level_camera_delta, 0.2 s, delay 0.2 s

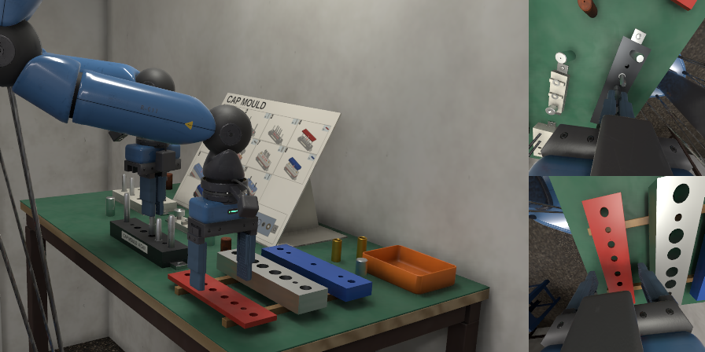R -50 365 976, 0 100 0, 81 0 59, 74. L -195 331 1225, 0 100 0, -67 0 -75, 9. Base. Camera 415, 1 21 98, 100 -4 0

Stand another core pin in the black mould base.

L499507500500500500491 B500500500
